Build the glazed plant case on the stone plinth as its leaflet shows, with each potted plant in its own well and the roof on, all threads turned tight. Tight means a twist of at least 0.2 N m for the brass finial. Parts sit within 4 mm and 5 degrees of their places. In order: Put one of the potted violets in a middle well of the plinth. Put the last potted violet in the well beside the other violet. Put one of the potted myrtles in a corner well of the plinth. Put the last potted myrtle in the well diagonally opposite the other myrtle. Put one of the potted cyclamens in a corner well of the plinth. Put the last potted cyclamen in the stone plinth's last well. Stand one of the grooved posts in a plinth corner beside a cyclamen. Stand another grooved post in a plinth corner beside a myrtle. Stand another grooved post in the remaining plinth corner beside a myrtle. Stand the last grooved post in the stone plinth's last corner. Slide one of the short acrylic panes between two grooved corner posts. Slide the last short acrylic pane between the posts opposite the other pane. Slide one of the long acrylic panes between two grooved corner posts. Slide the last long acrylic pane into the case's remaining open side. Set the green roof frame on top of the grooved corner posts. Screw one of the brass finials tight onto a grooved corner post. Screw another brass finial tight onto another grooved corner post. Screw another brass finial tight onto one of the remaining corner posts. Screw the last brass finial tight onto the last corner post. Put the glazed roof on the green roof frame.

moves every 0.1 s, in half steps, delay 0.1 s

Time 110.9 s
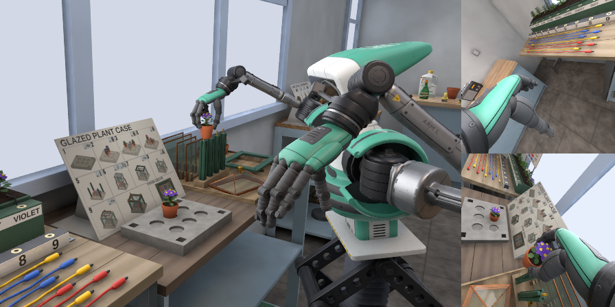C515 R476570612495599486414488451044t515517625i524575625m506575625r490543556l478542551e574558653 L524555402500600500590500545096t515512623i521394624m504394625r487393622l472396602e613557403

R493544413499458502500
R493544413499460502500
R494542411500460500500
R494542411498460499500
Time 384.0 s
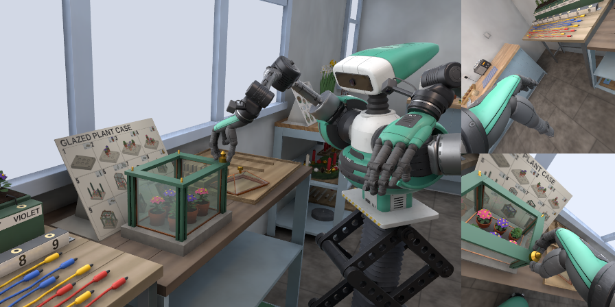C515 R494579551501600501414500550025t515527624i525568626m506566625r490542556l478541552e540521621 L574556443500600500581500559096t515512623i521394624m504394625r487393622l472396602e671541469

R502500501498374499500t500499500r500499506l501499505e492530618
R500500500498374499500
R500498500498378499500r500500502l501499504e490558587
R499500502498382499500r500500502l500500502
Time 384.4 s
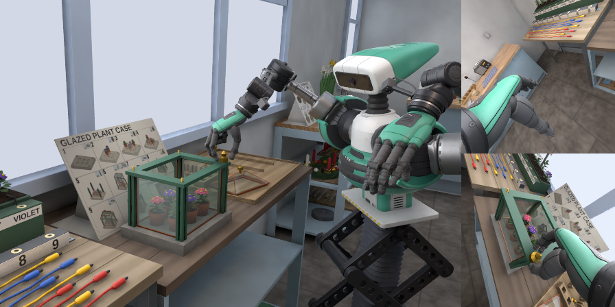C515 R494578552501600501406501466032t515523624i524570626m506570625r490540563l479540557e538525644 L574555443500600500581500559096t515512623i521394624m504394625r487393622l472396602e671541469

R497500501498388499500r500500502
R497500501498390499500r500500502l500500501
R497500501498388499500
R497502501499384497500
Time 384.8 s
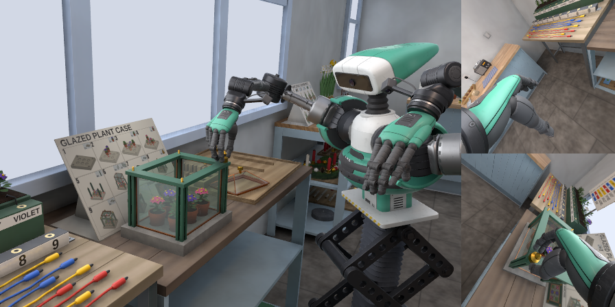C515 R494578552500600502457501410032t515524624i524570626m506570625r490540565l478539559e535539652 L574555443500600500581500559096t515512623i521394624m504394625r487393622l472396602e671541469

R498502499499378497500
R501502498499374497500e473532398
R501502498499374497500
R503504497501374498500
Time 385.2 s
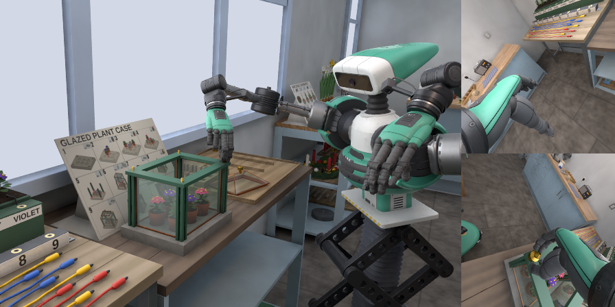C515 R494578552499600500538501407032t515524624i524570626m506570625r490540566l479539560e529549639 L574555443500600500581500559096t515512623i521394624m504394625r487393622l472396602e671541469

R505506498502398496500
R505504498502444496500
hold
hold
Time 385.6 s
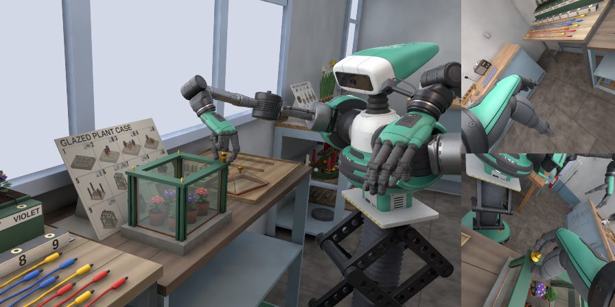C515 R494579551500600499587499451032t515524624i524570626m506570625r490540566l479539560e529549616 L574556443500600500581500559096t515512623i521394624m504394625r487393622l472396602e671541469

hold
hold
hold
R500498500502502501500t500505500i500494500m500495500
